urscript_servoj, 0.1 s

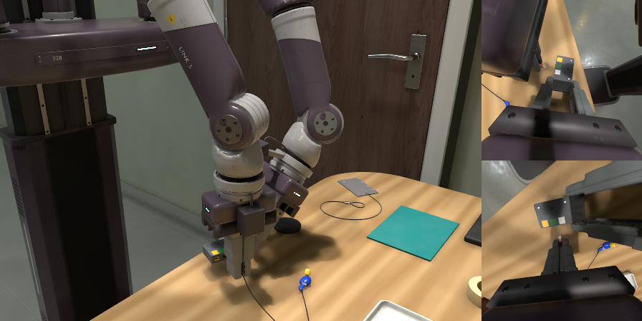R joints -24 62 35 53 0 30 40, 479 -3 44, -1 0 -100, 27 96 -1, 5. L joints 0 59 52 47 54 49 28, 432 51 49, -17 -61 -77, -96 26 0, 35. Torso joints 823. Camera 875 -372 433, -67 64 -38, 69 73 0
servoj([-0.4179, 1.0829, 0.6136, 0.9229, 0.0004, 0.5291, 0.6925]) # right
rq_move(241) # right
servoj([-0.0030, 1.0269, 0.9003, 0.8277, 0.9467, 0.8593, 0.4968]) # left
rq_move(160) # left
set_torso([0.823])

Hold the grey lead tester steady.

servoj([-0.4173, 1.0836, 0.6128, 0.9226, 0.0038, 0.5313, 0.6892]) # right
rq_move(255) # right
servoj([-0.0025, 1.0302, 0.8979, 0.8262, 0.9452, 0.8617, 0.4985]) # left
rq_move(255) # left
